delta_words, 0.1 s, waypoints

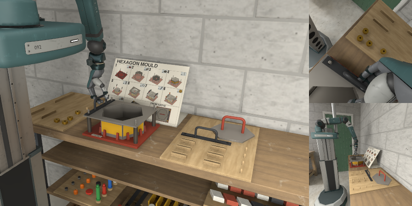R -224 411 1138, 52 80 -30, -69 60 39, 33, tips 15 23 125, 21 71 125, 4 71 125. Base. Camera 553, 1 35 94, 100 -3 0

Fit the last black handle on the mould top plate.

R left 16 up 23 away 10 cw 1 open 1t500500500i500500500m501500500 B500500500
